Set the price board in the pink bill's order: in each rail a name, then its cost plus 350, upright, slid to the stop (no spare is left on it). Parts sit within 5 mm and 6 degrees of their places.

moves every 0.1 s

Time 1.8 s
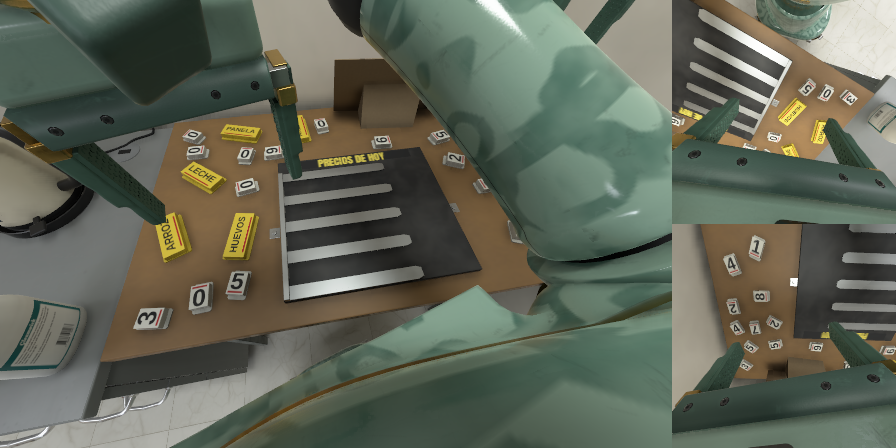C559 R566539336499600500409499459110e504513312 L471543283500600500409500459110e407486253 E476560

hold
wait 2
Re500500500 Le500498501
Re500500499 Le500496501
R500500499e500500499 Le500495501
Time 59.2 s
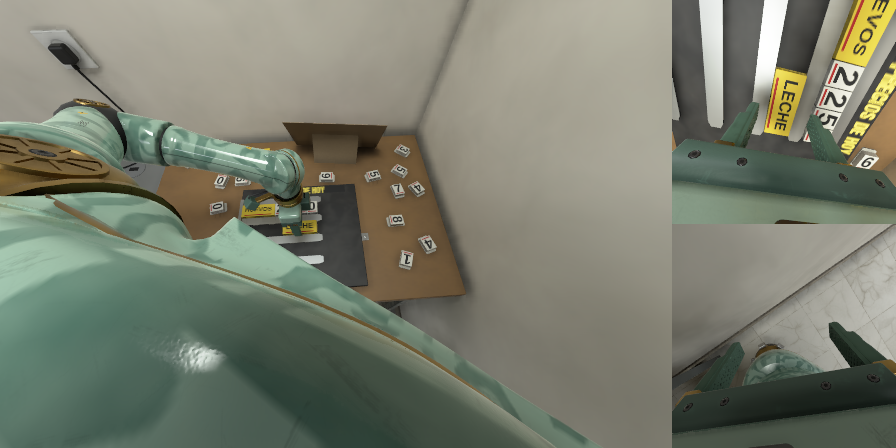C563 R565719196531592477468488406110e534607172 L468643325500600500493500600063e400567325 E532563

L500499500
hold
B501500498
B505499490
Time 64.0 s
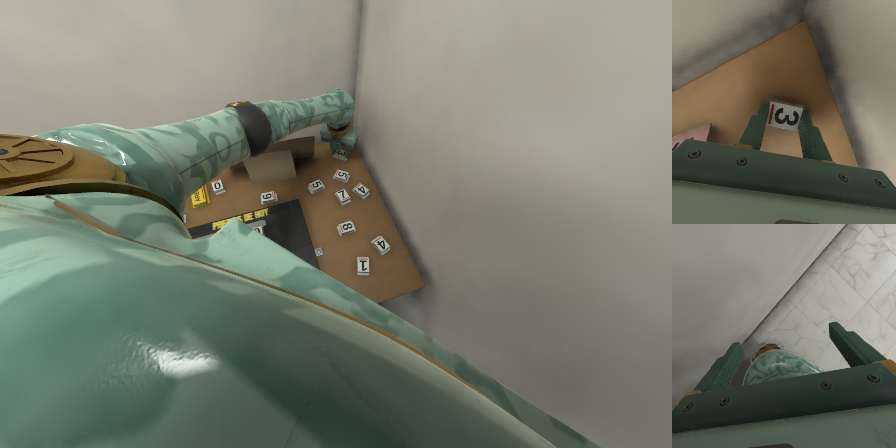C563 R565719196531592477468488406110e534607172 L499654400507598518594500465039e455575336 E532563

L500497500501500500490
L500487500500500500490
L501476498
L510474487500503500500
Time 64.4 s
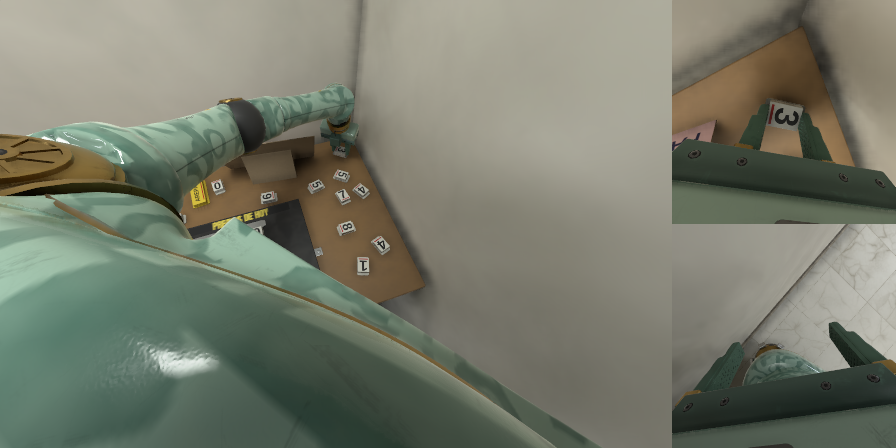C563 R565719196531592477468488406110e534607172 L499649400507598519594500465039e451573337 E532563

L520479473500505499500
L524487456499502500500
L521494442499495500500e484502499
L509497433499483500500
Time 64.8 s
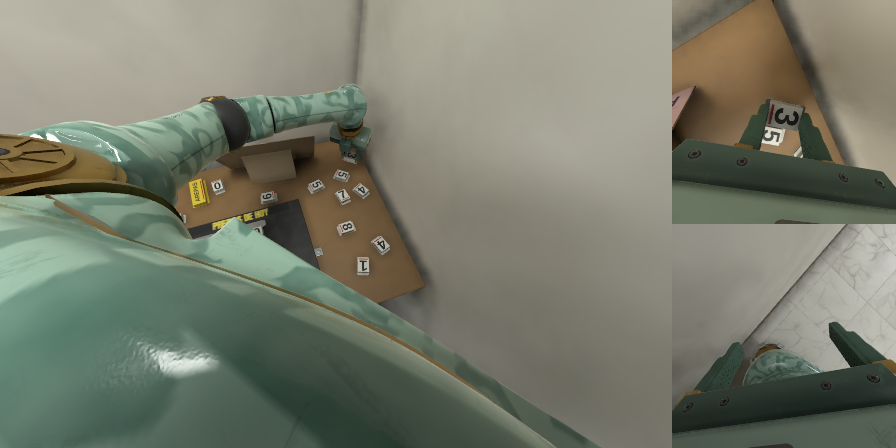C563 R565719196531592477468488406110e534607172 L508642384507598520593500465039e443573338 E532563

L495497428499472500500
L480498429498461500500
L468499432498453500500
L460500437498449500500
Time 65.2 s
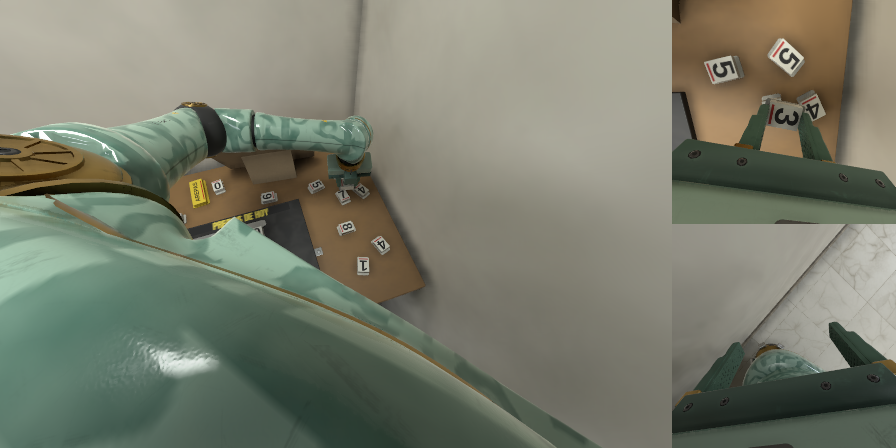C563 R565719196531592477468488406110e534607172 L501641355498598520599499516039e432575336 E532563

L455501442499447501500
L452501446498446501500
L451501449498445501500
L449502451498446502500
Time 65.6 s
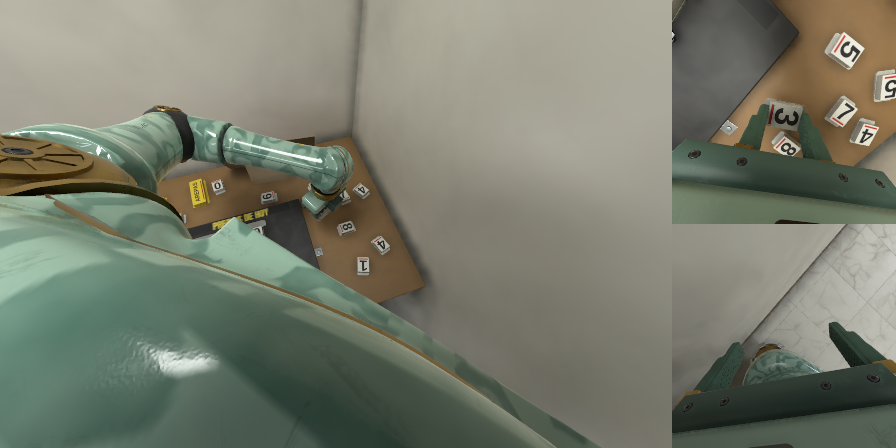C563 R565719196531592477468488406110e534607172 L485641334487598514567498574039e420575333 E532563

L448503453499447502500
L451503457499450501500
L456504462499455501500
L465511470498464501500
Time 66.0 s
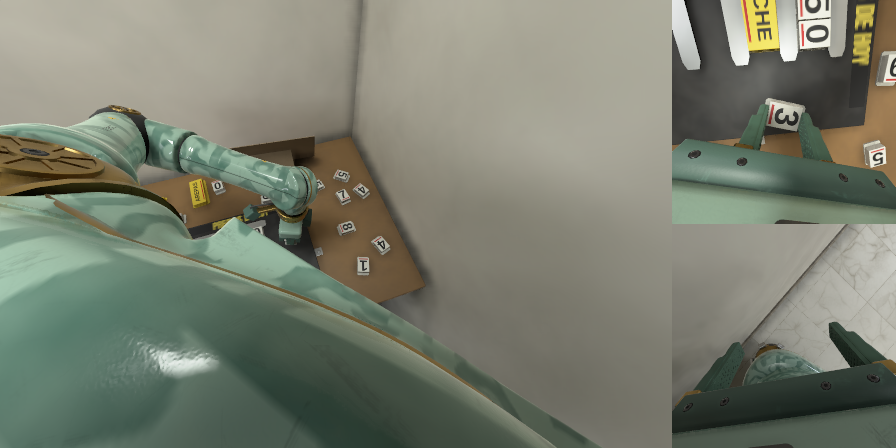C563 R565719196531592477468488406110e534607172 L462643314480598499492499600039e405571327 E532563

L475516479499475500500
L487512489500486500500
L495504496
hold
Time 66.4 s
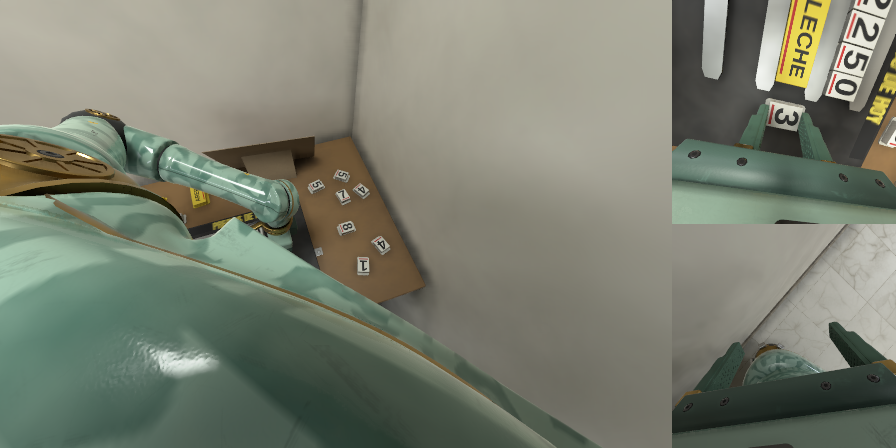C563 R565719196531592477468488406110e534607172 L455647308481598494468500595039e400570323 E532563

hold
L501506500
L501511500
L500509499
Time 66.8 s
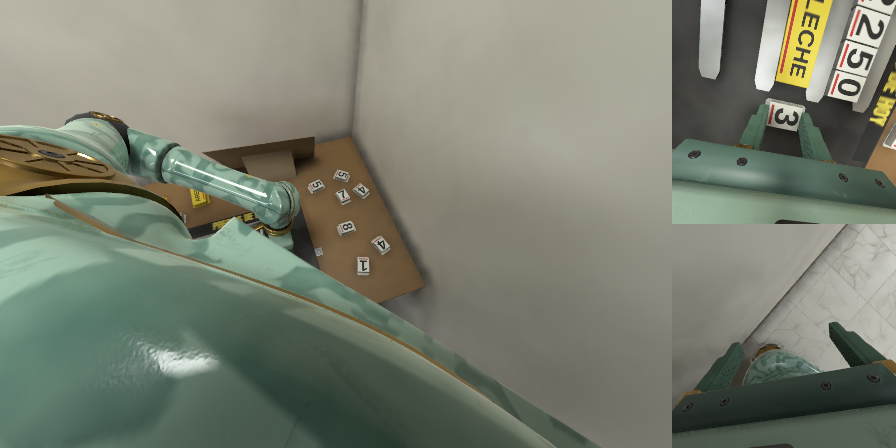C563 R565719196531592477468488406110e534607172 L456650308481598494469500595039e400571323 E532563

L497505499
L491502497
L485500496
L480500494
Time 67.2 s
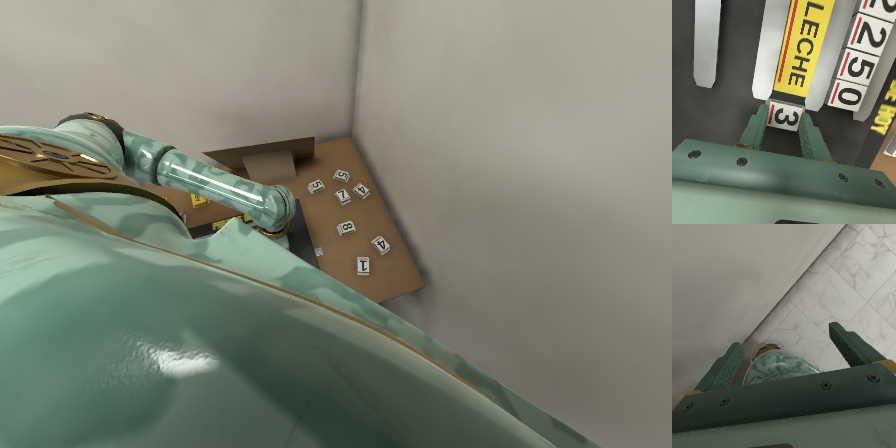C563 R565719196531592477468488406110e534607172 L452651307481598494469500595039e398570322 E532563

L477500492499500500500
L478500492
L482499494500500500524
L489499497
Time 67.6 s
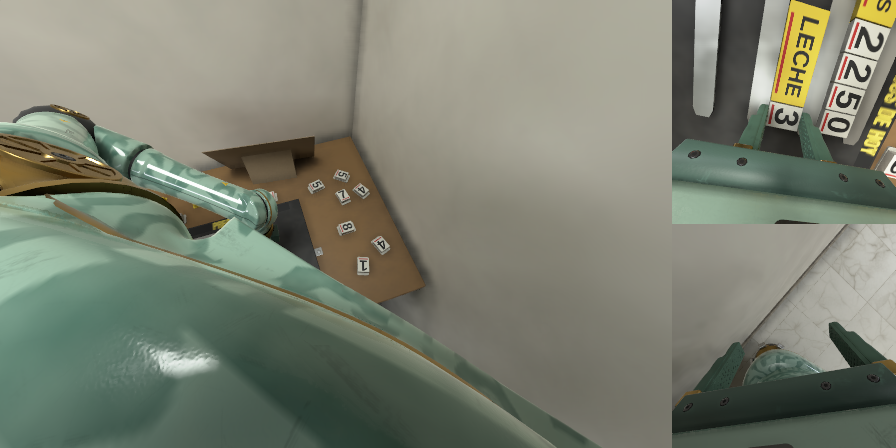C563 R565719196531592477468488406110e534607172 L443651304481598494469500595053e391564319 E532563

hold
L500500500
L500498500
L500490500
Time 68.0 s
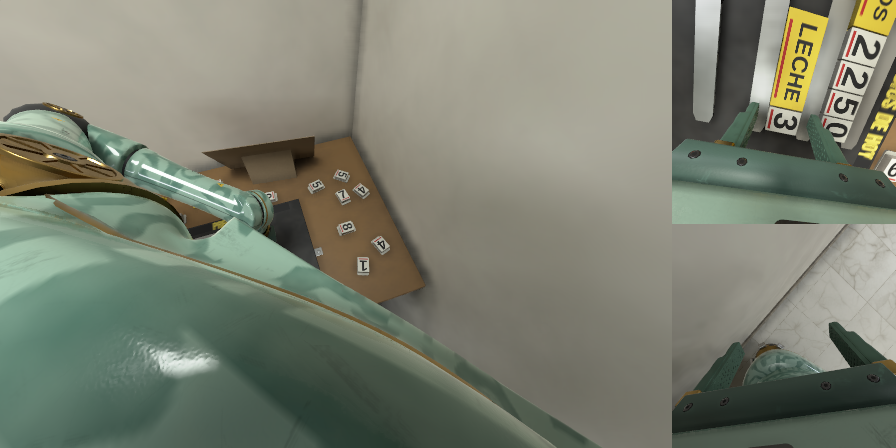C563 R565719196531592477468488406110e534607172 L443651304481598494469500595063e391563319 E532563

L502483501500501500500
L514488505500510499500
L528498510500521497500
L542502515500531496500
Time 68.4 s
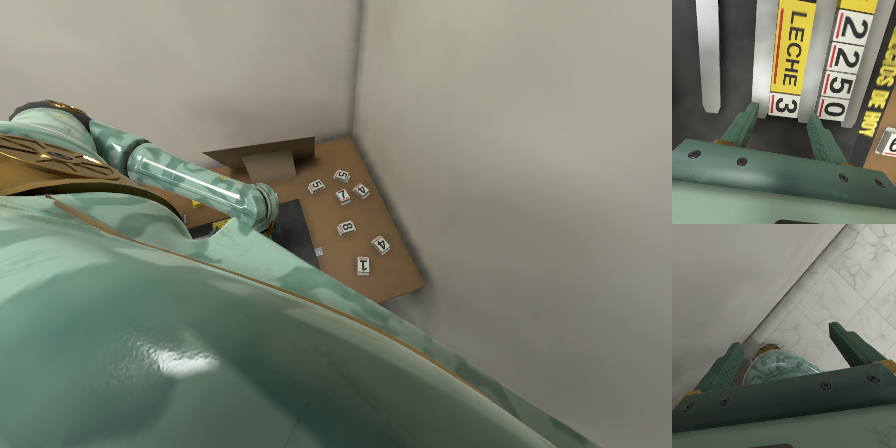C563 R565719196531592477468488406110e534607172 L448646306482598496483501599063e393565320 E532563

L551501519501538495500
L558500521500542494500
L561499522499544494500
L561499522498545494500
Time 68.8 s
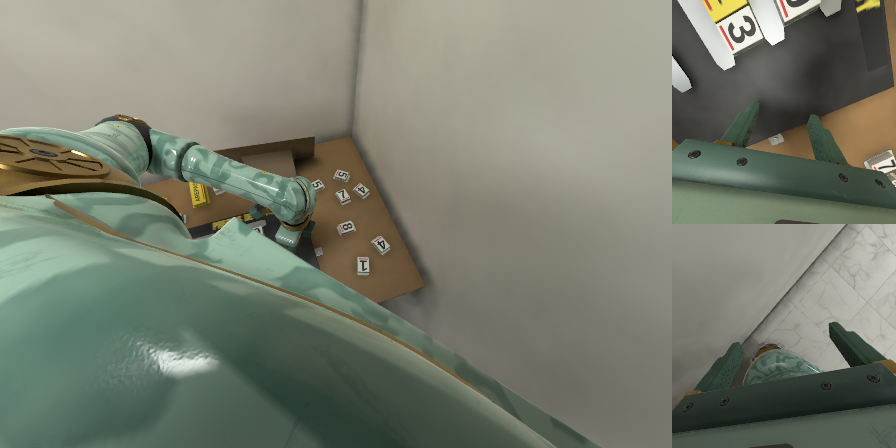C563 R565719196531592477468488406110e534607172 L471647315490599504541501591063e409575327 E532563

L560499522497545495500
L556499520497542496500
L551500518497537496500
L540505514497529497500
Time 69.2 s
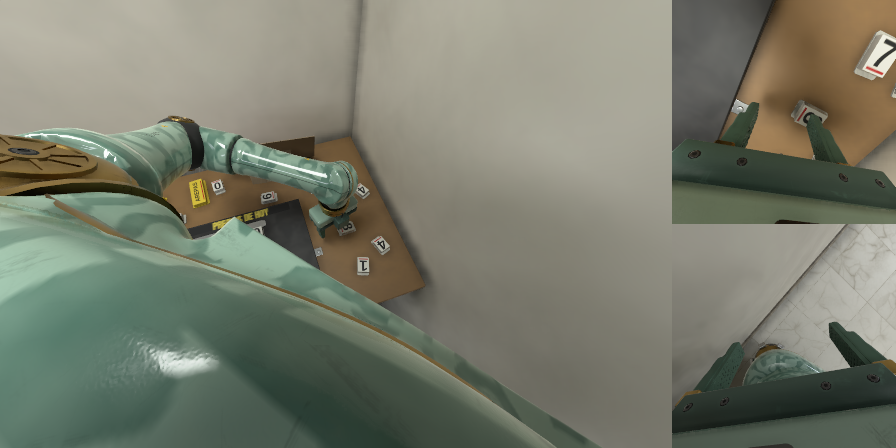C563 R565719196531592477468488406110e534607172 L495647323498600502586501551063e427579332 E532563

L528508510498521498500
L514507505499511498500
hold
hold
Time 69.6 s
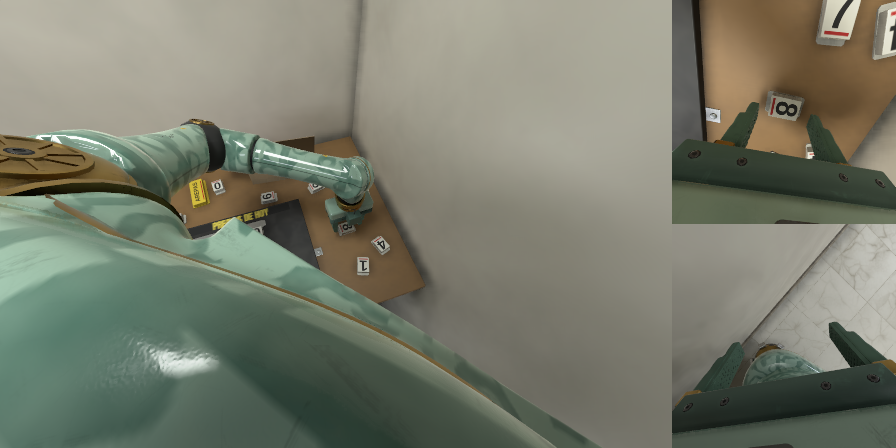C563 R565719196531592477468488406110e534607172 L503649326500600500595500533063e433581332 E532563

L499500500500500500500
hold
hold
L500508500
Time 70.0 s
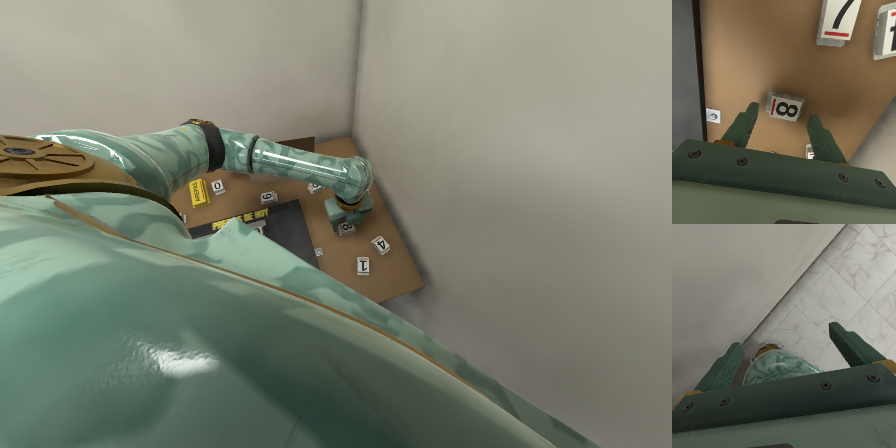C563 R565719196531592477468488406110e534607172 L503649326500600500595500533063e433581332 E532563

L499515501
L499513501
L500506501500500500460
L500502500500500500460
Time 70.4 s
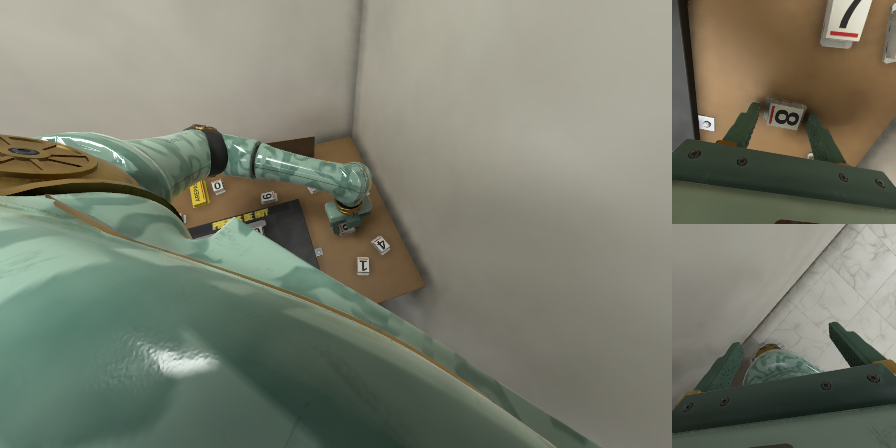C563 R565719196531592477468488406110e534607172 L503654327500600500595501533046e433583331 E532563

L500501500500500500460
L500500500500500500490
L500498500500500500490
L500488500500500500490
L498476499500498500500
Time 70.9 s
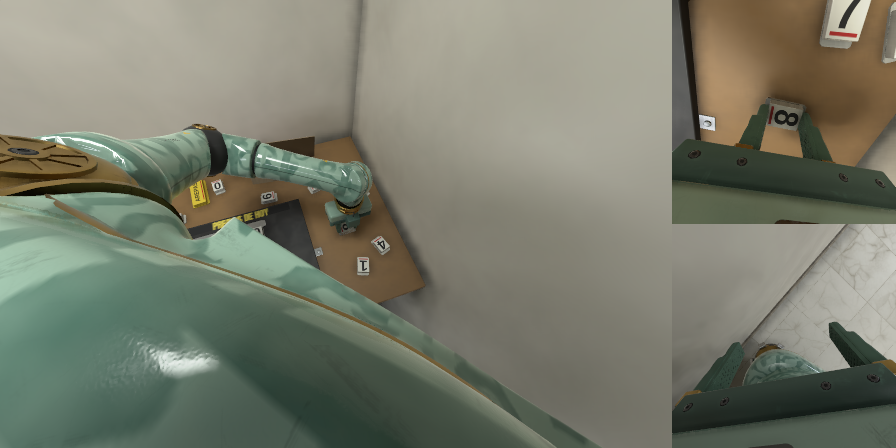C563 R565719196531592477468488406110e534607172 L502654327500600500595501533039e433582331 E532563

L489474496500489500500
L478479491500479500500
L467488488500469500500
L459496485499463501500
